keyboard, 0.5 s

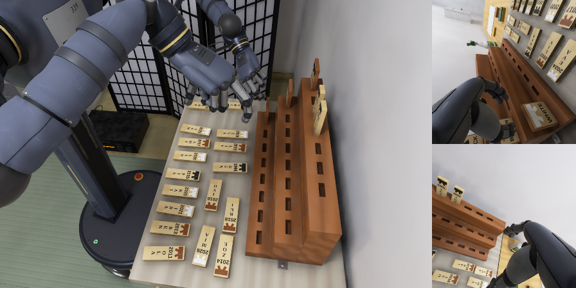R -17 380 421, 0 100 0, 93 0 -36, 96, tips 15 -12 123, 24 105 124, 6 106 125, -10 40 67, -21 39 59. L 115 620 759, 63 77 -11, 16 1 99, 44, tips 15 -17 124, 23 -76 125, 6 -76 125, -10 -40 66, -21 -39 60. Base. Camera 1585, -4 76 65, 100 5 0

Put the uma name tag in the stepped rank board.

L> a35 f58 w66 i3 j20 x1
